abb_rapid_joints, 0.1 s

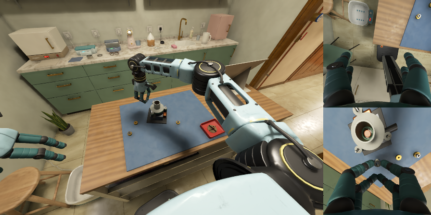R joints 95 24 -100 61 -82 85 90, 599 -169 149, 1 0 -100, -59 81 0, 11, tips 19 -13 130, 19 15 130, -19 6 130, -19 -6 131. L joints 130 63 -104 126 -63 98 -27, 352 214 295, 0 0 -100, 0 -100 0, 112, tips 19 66 131, 19 -66 131, -19 -66 131, -19 66 131. Torso joints 745. Base. Head -28 47. Camera 125 -37 585, 60 -33 -73, -47 -88 0
T_ROB_R: MoveAbsJ [95.0,24.4,-99.7,60.5,-82.4,85.1,89.6], vmax, fine, tool0;
T_ROB_R: g_MoveTo 10.9;
T_ROB_R: Set_thumb [18.7,-12.6,130.2];
T_ROB_R: Set_index [18.6,14.6,130.2];
T_ROB_R: Set_middle [-18.6,6.3,130.5];
T_ROB_R: Set_ring [-18.6,-5.9,130.5];
T_ROB_L: MoveAbsJ [130.0,63.0,-103.6,125.9,-62.6,97.6,-27.3], vmax, fine, tool0;
T_ROB_L: g_MoveTo 111.7;
T_ROB_L: Set_thumb [18.6,66.1,131.0];
T_ROB_L: Set_index [18.6,-66.1,131.1];
T_ROB_L: Set_middle [-18.6,-66.1,131.1];
T_ROB_L: Set_ring [-18.6,66.1,131.0];
Set_torso [744.8];
Set_base [0.0,0.0,0.0];
Set_head [-28.3,46.5];

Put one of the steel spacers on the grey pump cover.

T_ROB_R: MoveAbsJ [95.6,26.4,-99.8,55.7,-81.9,86.3,100.0], vmax, fine, tool0;
T_ROB_R: g_MoveTo 0.0;
T_ROB_R: Set_thumb [18.7,-8.6,128.8];
T_ROB_R: Set_index [18.6,8.6,128.3];
T_ROB_R: Set_middle [-18.6,-0.8,127.6];
T_ROB_R: Set_ring [-18.6,1.1,127.7];
Set_base [0.0,-0.1,0.0];
Set_head [-28.2,46.5];
